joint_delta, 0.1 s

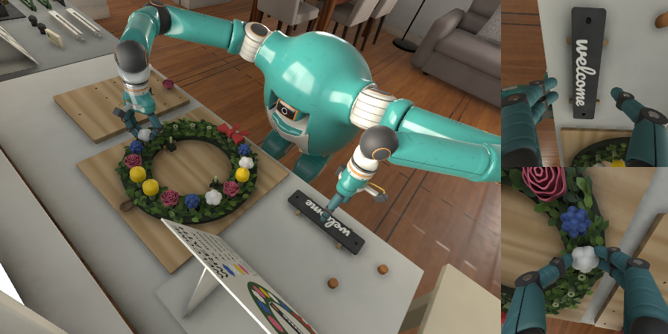R joints 118 70 -71 94 -82 94 -60, 565 -211 836, 0 1 -100, 36 -93 -1, 32, tips 0 -25 144, 12 21 146, -12 26 146. L joints 139 114 -93 141 -72 88 55, 339 319 844, -1 0 -100, 100 2 -1, 80, tips 0 49 146, 12 -48 147, -12 -48 147. Torso joints 296. Base. Camera 855 368 1413, -57 -37 -74, -68 71 16

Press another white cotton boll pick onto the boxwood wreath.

R489496494500492492500485t500529488i500477491m500474490 L500497500498500500500501t500500500i500500500m500500500 B500500500
